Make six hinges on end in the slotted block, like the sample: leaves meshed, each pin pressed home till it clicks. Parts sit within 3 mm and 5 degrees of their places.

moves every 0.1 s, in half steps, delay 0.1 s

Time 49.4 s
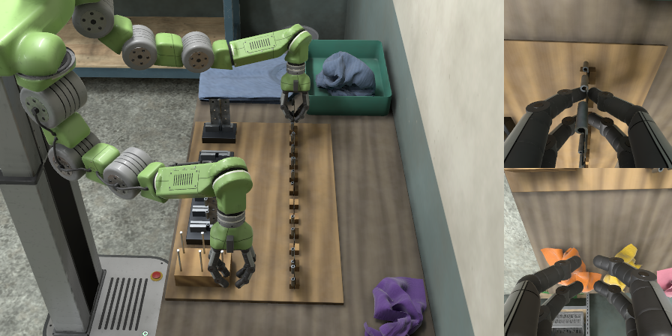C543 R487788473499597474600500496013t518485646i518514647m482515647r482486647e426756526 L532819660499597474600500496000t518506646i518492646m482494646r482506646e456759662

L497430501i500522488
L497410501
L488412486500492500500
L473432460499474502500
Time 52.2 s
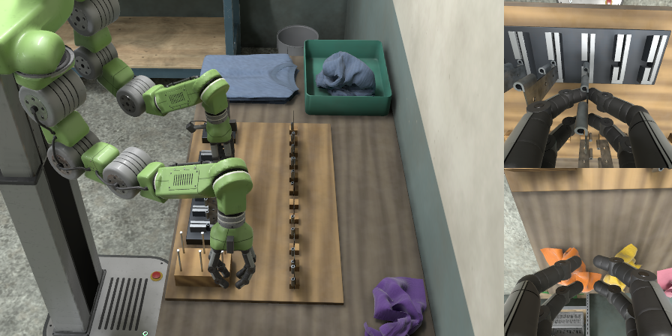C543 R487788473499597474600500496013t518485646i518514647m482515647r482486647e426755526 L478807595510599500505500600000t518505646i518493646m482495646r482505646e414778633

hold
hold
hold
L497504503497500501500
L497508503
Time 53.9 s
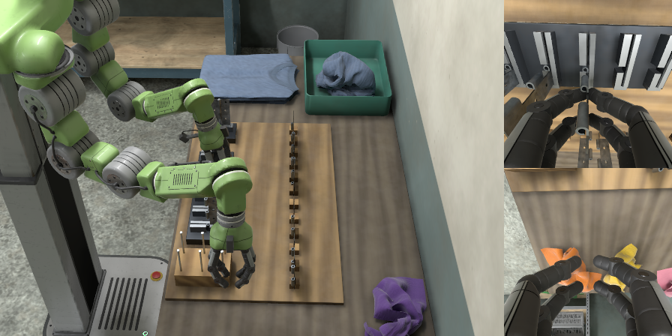C543 R487788473499597474600500496013t518485646i518514647m482515647r482486647e426755526 L476813595524597498505501600000t518505646i518493646m482495646r482505646e405786637

L499502502
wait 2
Lt500489494i500517491m500517491r500483491
Lt500496498i500506497m500506497r500494497
Lt500501500i500499500m500499500r500501500
Lt500501500i500499500m500499500r500501500
Lt500502500i500499500m500499500r500501500
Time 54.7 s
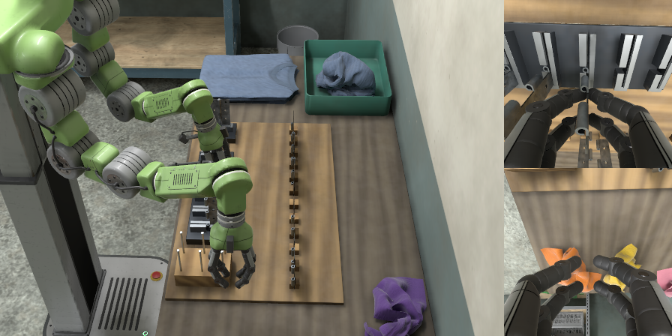C543 R487788473499597474600500496013t518485646i518514647m482515647r482486647e426755526 L476814595524597498505501600000t518506646i518491646m482493646r482507646e404787638

Lt500502500i500498500m500498500r500502500
Lt500506500i500494500m500494500r500506500
Lt500506500i500494500m500494500r500506500
Li500496500m500495500r500505500
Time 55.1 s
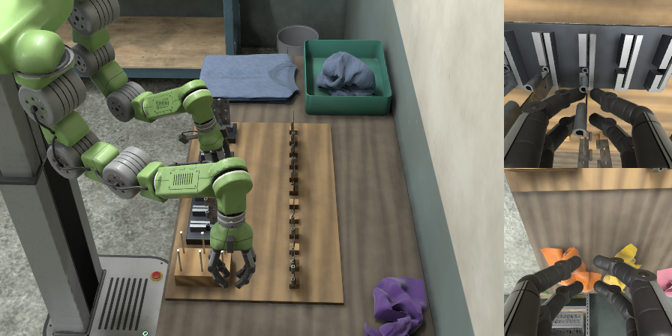C543 R487788473499597474600500496013t518485646i518514647m482515647r482486647e426755526 L476814595524597498505501600009t518512646i518486646m482488646r482512646e404787638

Lt500503501i500499501
L499494502
L499474502m500499500
L497450501r500501501
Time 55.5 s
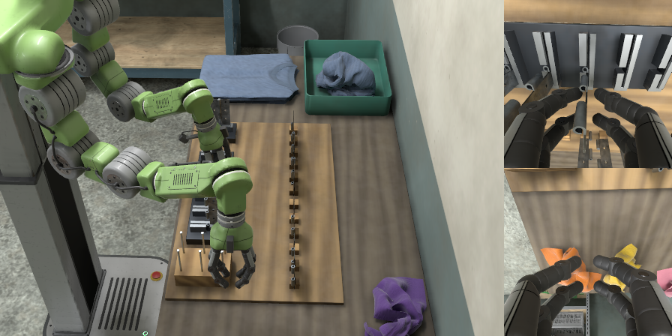C543 R487788473499597474600500496013t518485646i518514647m482515647r482486647e426755526 L476812595525597498505501600014t518515647i518485647m482486646r482514646e405786637

L497430501
L499422502500502500500
L515426500500514500500
L532440500500528500500
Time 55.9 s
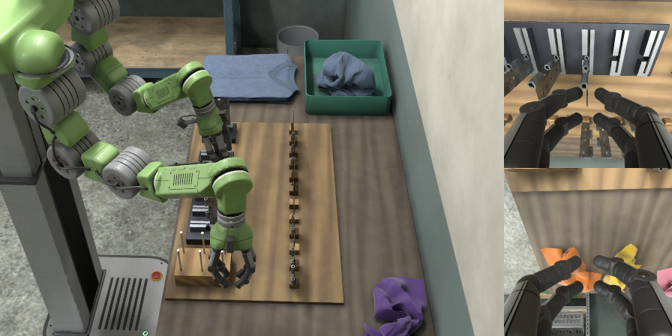C543 R487788473499597474600500496013t518485646i518514647m482515647r482486647e426755526 L478796595524597496509501600014t518515647i518485647m482485646r482515647e409777635

L549468497500544500500
L563492495501554498500
L567504494499558497500
L567504494499560497500
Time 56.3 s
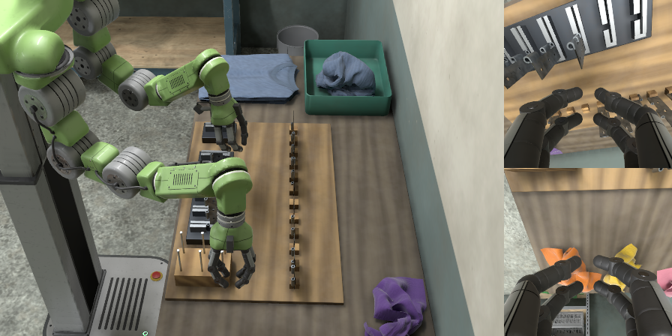C543 R487788473499597474600500496013t518485646i518514647m482515647r482486647e426755526 L488793594522597489540501592014t518515647i518485647m482485646r482515647e416773633

L567504494499560497500
L567504494499560497500
L567506494499560497500
L569506495499560497500
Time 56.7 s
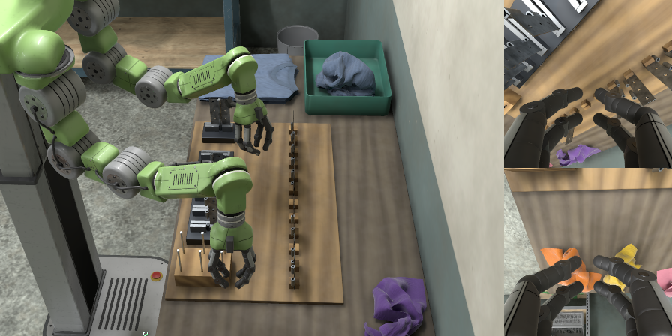C543 R487788473499597474600500496013t518485646i518514647m482515647r482486647e426755526 L505794591514597480579501561014t518515647i518485647m482485646r482515647e432767631

L569504495499560497500
L569504495499560497500
L567504494499560497500
L563504493499556497500
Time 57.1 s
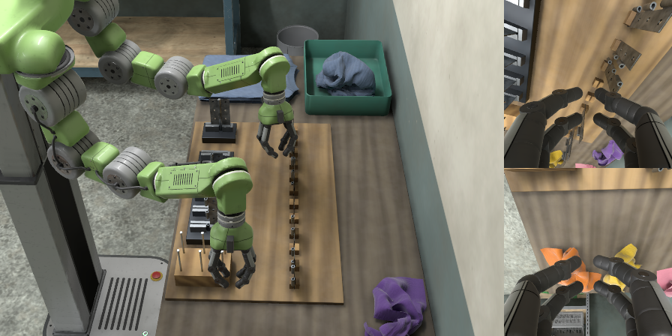C543 R487788473499597474600500496013t518485646i518514647m482515647r482486647e426755526 L520795590504597475598501520014t518515647i518485647m482485646r482515647e447757629

L550502495499544497500
L535502496499532497500
L517502499499516497500
L504500501499504497500
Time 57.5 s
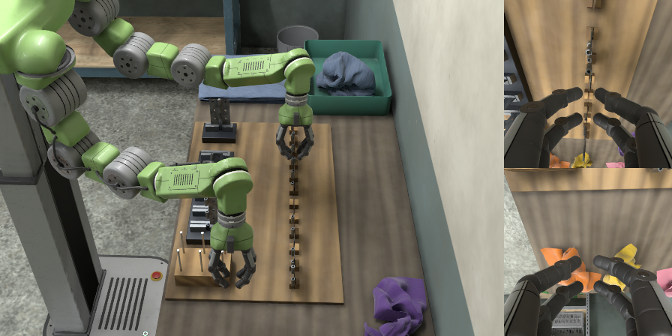C543 R487788473499597474600500496013t518485646i518514647m482515647r482486647e426755526 L528796588498597474600501496014t518515647i518485647m482485646r482515647e456749628

L497498503
hold
L497502501
L499526502
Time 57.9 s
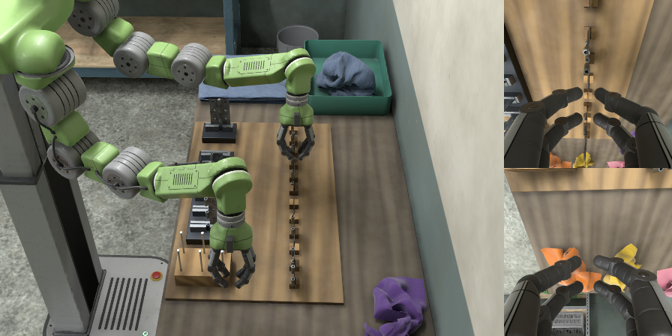C543 R487788473499597474600500496013t518485646i518514647m482515647r482486647e426755526 L528796588499597474600500496014t518515647i518485647m482485646r482515647e456748628

L499556502
L497580501
L497584501
L497572503
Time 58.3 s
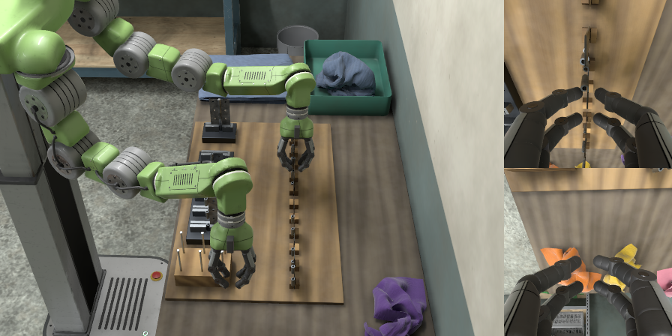C543 R487788473499597474600500496013t518485646i518514647m482515647r482486647e426755526 L529810588498597474600501496014t518515647i518485647m482485646r482515647e456753628

L497552503
L497528503
hold
hold
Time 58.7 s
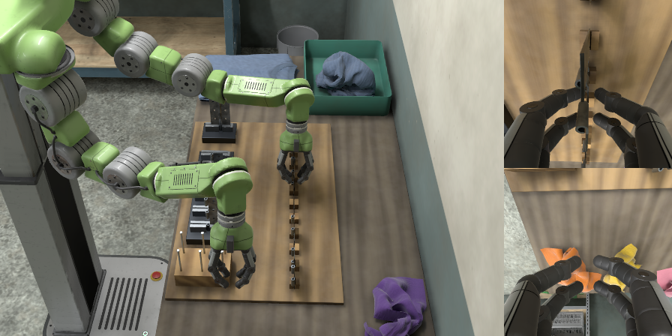C543 R487788473499597474600500496013t518485646i518514647m482515647r482486647e426755526 L529819588499597474600500496014t518515647i518485647m482485646r482515647e455757628

hold
Lt500497500i500503500m500502501r500496500
Lt500494500i500506500m500504501r500494500
Lr500494500
Lt500494500i500506500m500506500r500494500
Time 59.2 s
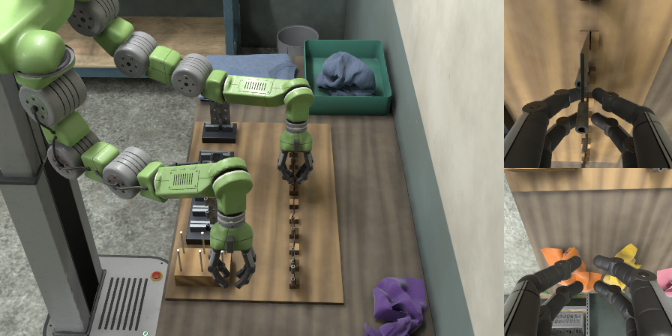C543 R487788473499597474600500496013t518485646i518514647m482515647r482486647e426755526 L529819588499597474600500496006t518511647i518489647m482488647r482511647e455757628

Lt500495500i500506500m500506500r500494500
Lt500495500m500506500
Lt500494497i500509496m500508496r500491496
Lt500489493i500518489m500516490r500483490
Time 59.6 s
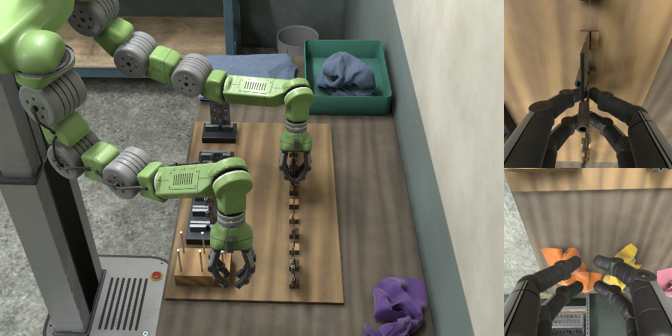C543 R487788473499597474600500496013t518485646i518514647m482515647r482486647e426755526 L529819588499597474600500496000t518507647i518492648m482493647r482506647e455757628

Lt500484490i500525484m500523485r500476485
L497498501i500523486m500522487
L497494501t500484492i500523487m500523488
L497472503
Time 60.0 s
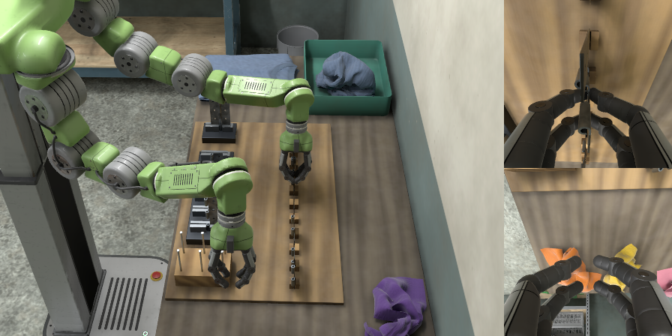C543 R487788473499597474600500496013t518485646i518514647m482515647r482486647e426755526 L529819588499597474600500496000t518506646i518494646m482494646r482504646e455757628

L497444503
L497422503
L493412502500496500500
L480422510502482501500
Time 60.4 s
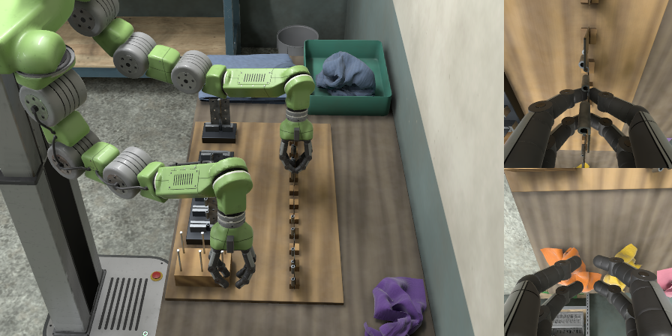C543 R487788473498597474600500496013t518485646i518514647m482515647r482486647e426755526 L528804588500597474600500497000t518506646i518494646m482494646r482504646e455753628

L467442519501464503500
L456472526501450503500
L450494530501442503500
L449506530503440503500
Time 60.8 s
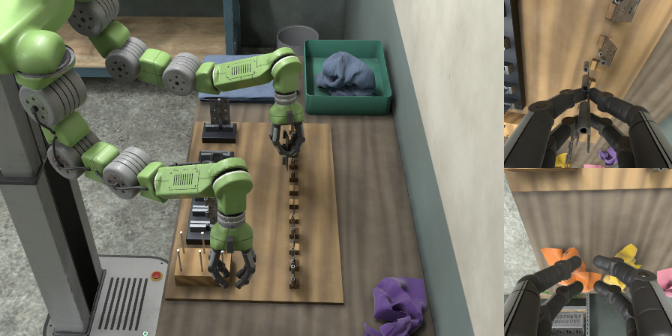C543 R487788473498597474600501496013t518485646i518514647m482515647r482486647e426755526 L522797592506597476597500525000t518506646i518494646m482494646r482504646e449757630

L451508528503438505500
L451508528503438505500
L451510528503440503500
L449510528503440503500
